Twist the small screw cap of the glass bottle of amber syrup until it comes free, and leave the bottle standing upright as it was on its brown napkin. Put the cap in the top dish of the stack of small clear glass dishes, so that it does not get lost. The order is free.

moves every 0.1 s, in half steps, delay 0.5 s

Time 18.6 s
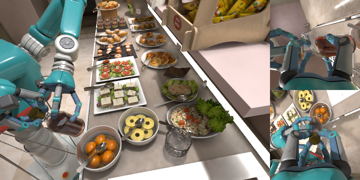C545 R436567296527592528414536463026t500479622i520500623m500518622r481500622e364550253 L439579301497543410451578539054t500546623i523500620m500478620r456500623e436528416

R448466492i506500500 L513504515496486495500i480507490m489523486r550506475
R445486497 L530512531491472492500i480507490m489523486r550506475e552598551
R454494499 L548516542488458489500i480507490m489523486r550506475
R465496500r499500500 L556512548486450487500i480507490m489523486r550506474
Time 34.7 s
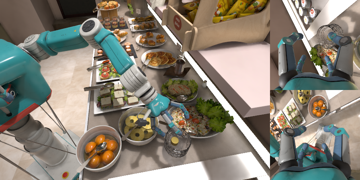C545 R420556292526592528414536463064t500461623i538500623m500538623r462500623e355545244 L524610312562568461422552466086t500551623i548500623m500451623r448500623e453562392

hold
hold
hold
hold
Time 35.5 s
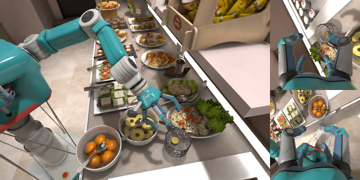C545 R420556292526592528414536463064t500461623i538500623m500538623r462500623e355545244 L519606315562568461421552466084t500549623i548500623m500451623r451500623e453556400

hold
hold
hold
hold
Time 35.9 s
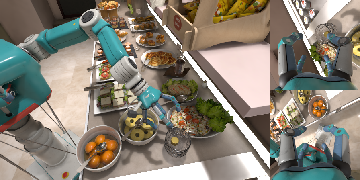C545 R420556292526592528414536463064t500461623i538500623m500538623r462500623e355545244 L519606315562568461421552466084t500549623i548500623m500451623r451500623e453556400

done
